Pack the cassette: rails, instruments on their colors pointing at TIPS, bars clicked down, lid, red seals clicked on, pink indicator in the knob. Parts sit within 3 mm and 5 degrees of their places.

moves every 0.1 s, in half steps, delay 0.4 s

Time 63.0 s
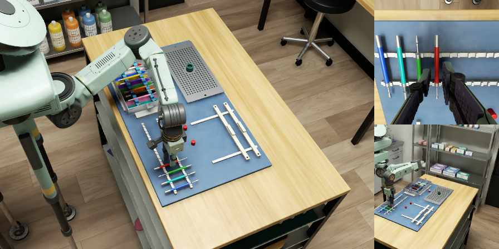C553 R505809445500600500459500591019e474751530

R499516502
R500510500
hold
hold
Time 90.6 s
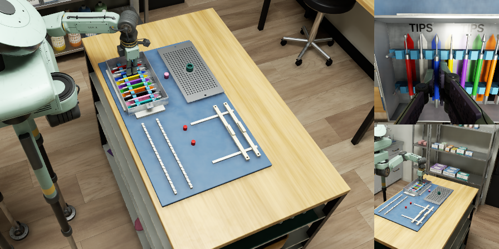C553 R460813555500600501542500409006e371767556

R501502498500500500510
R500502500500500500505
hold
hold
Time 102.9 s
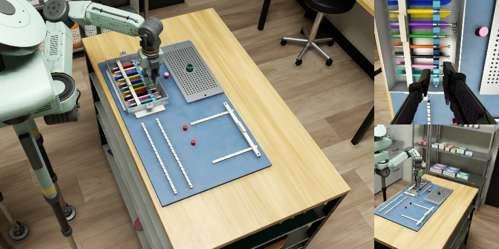C553 R487796526498600501591501542021e408745557

R604504455e607496465
R604506455e602496458
R607506455e601502453
R607506455e600508447
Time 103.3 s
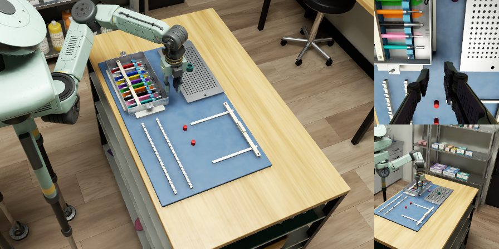C553 R509796516499600500591501542025e432747555

R606508456e596512442
R606510456e592514437
R604512455e587516431
R605516454e589520421
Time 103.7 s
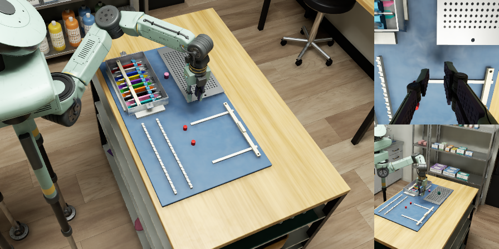C553 R531796507499600500591501542025e454747545

R603522457e584524414
R595528461
R580532468
R556534478
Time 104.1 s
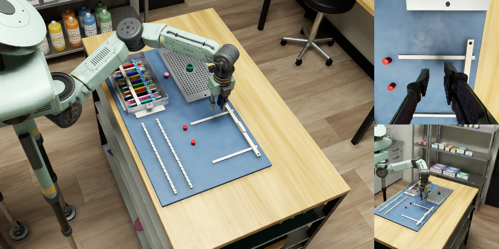C553 R552798497499600500591501542025e473750530

R530528492
R512518501
hold
hold
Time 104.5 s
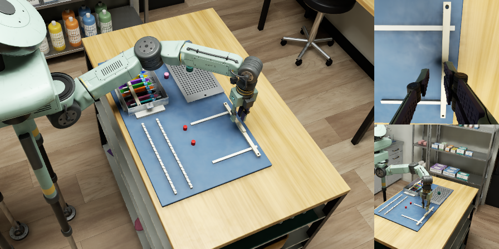C553 R570803489499600500591501542025e486756514

hold
hold
hold
R500512500
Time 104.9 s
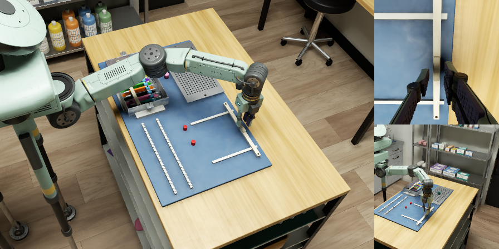C553 R572807489499600500591500542025e487757513

R500522500
R500528500
R500524500500500500475
R500518500
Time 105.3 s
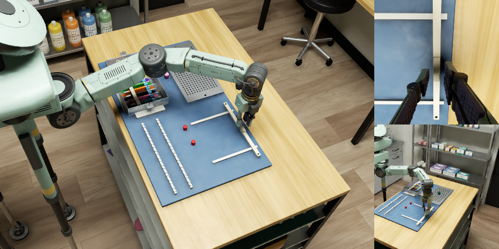C553 R572807489500600500591500542025e487758513

R500510500
hold
hold
hold
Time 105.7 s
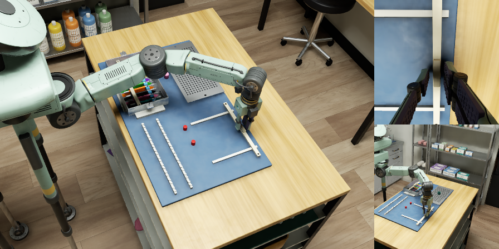C553 R572812489500600500591500542020e487760515

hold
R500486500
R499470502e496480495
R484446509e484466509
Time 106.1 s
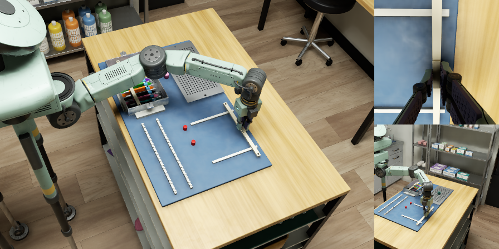C553 R572813489500600500591500542011e487760515

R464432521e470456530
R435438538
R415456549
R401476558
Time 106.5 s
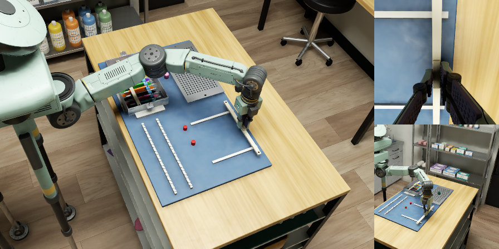C553 R571807489500600500591500542011e486757515

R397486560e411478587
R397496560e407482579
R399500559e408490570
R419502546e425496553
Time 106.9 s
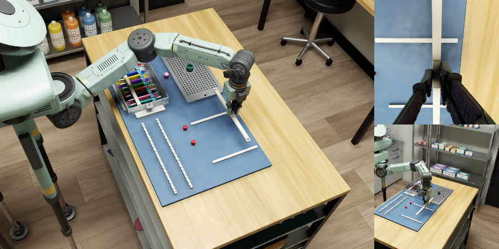C553 R553797500501600501591499542010e472750531

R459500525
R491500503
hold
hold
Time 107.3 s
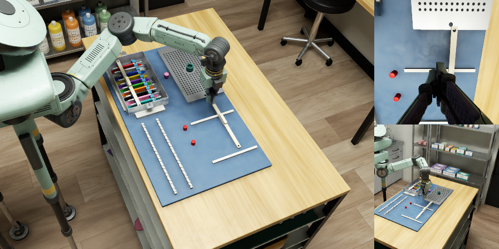C553 R535796510501600500591499542000e454747545

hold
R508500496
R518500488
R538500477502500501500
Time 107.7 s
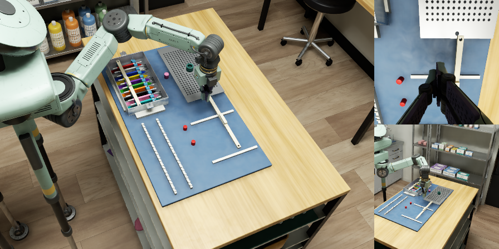C553 R535796510500600500591500542000e453747546

R554502467504500501500
R567508459506500502500e570502444
R574518456506500502525e572506438
R561534464
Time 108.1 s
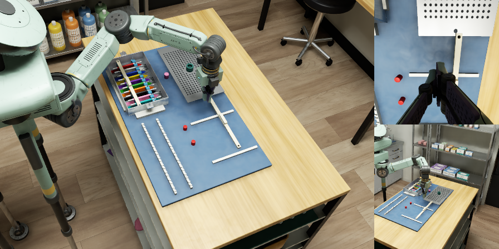C553 R539796508499600500591500542000e457748543

R540548477503500499500
R520546489
R508530496
R501514498
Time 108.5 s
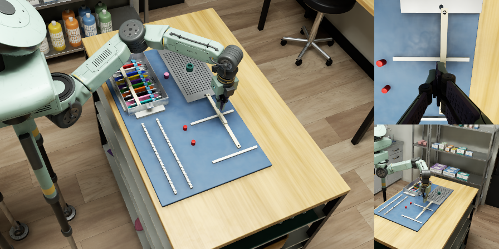C553 R552800500497600504591501542002e471749532

hold
hold
hold
R500510500
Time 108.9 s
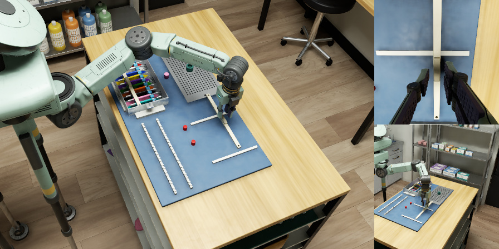C553 R555807498498600505591500542025e474753531

R502520501
R502528501
R500524500500500500475e501508503
R500518500e499502502
R500508500
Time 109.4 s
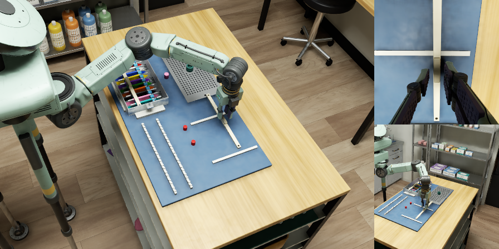C553 R555810498498600505591500542025e474754531

R500504500
hold
hold
hold
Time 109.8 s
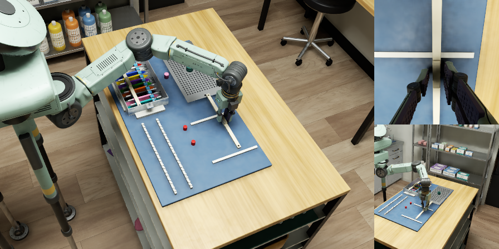C553 R555813498498600505591500542025e474755532

hold
hold
R500486500
R499470502
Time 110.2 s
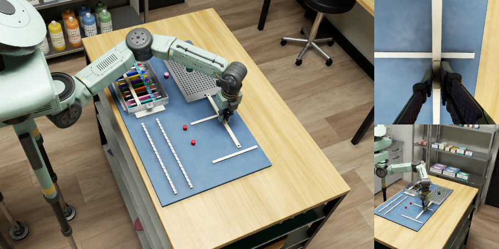C553 R555813498498600505591500542011e474756532

R492444504
R478428511e481462504
R453426526e457456524
R427440542497500501500e431462547
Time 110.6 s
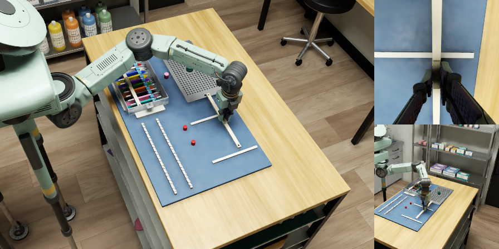C553 R555810498498600504591500542011e474755531

R411460555e414474562
R404478558e408484563
R403492557499500502500e406492559
R403498557e401498555
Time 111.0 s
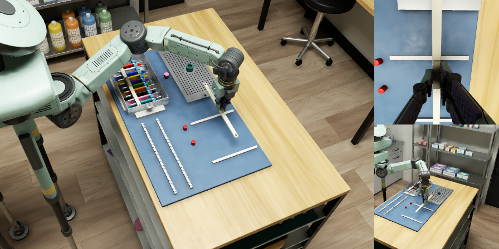C553 R546796503499600504591499542011e465747536

R401502558499500502500e398502549
R399504559497500501500e392504544
R400504557e392510537
R401504558e394514531
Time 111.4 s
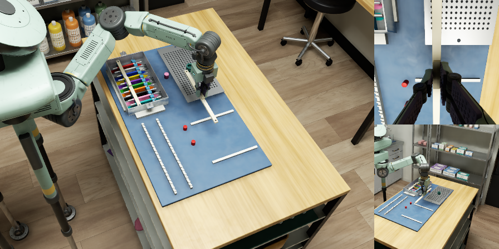C553 R527793515499600503591499542011e445744549

R401508558499500502500e391516524
R399510559e388518518
R403512557497500501500e390524511
R404516558e392528505
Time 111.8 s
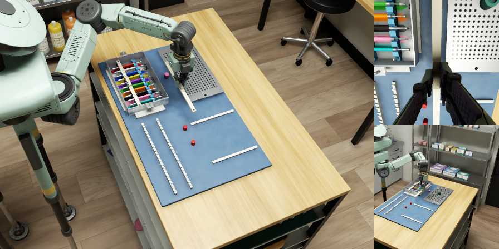C553 R504794528500600502591499542011e423746557

R410522552e401530499
R422526546499500502500e415532497
R448526530e443526497
R470526518e467520499
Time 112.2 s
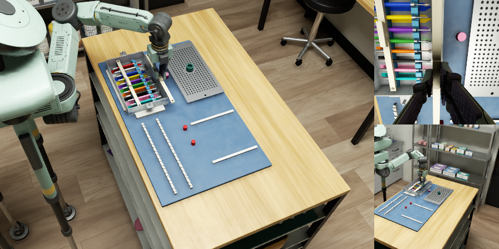C553 R484797540500600501591499542011e400751559

R491516506e488508499
R499506502
hold
hold
